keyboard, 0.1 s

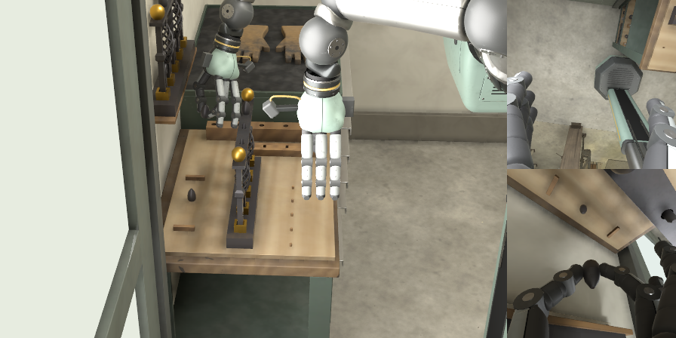R -116 906 1742, -31 92 -24, 65 2 -76, 15, tips 0 -17 144, 23 77 145, 0 15 146, -23 77 145. L 106 757 1238, 0 100 0, 3 0 100, 126, tips 0 76 145, 23 -74 147, 0 -74 147, -23 -74 147. Base. Camera 2025, 0 52 85, 100 1 0

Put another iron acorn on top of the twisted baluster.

R> d10 r4 s3 q5 l1 x15
